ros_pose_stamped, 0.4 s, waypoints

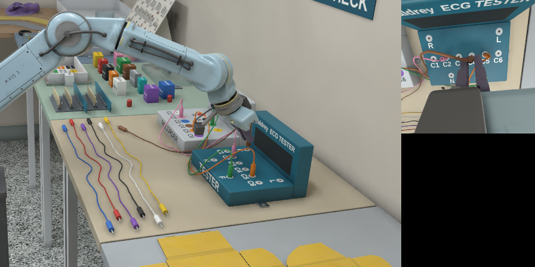R -72 -713 129, -1 -54 -84, -99 -12 9, 11. Base. Camera -1291 -114 659, 87 -34 -37, -34 -94 8
pose: {position: {x: -0.0716, y: -0.7134, z: 0.1288}, orientation: {x: 0.728, y: -0.625, z: 0.179, w: 0.217}}
gripper: {position: 0.0107}
base: {forward: 0.0000, left: 0.0000, turn_left: 0.000}

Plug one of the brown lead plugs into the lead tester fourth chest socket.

pose: {position: {x: -0.0740, y: -0.7105, z: 0.0908}, orientation: {x: 0.679, y: -0.657, z: 0.231, w: 0.231}}
gripper: {position: 0.0004}
base: {forward: -0.0002, left: 0.0000, turn_left: 0.000}
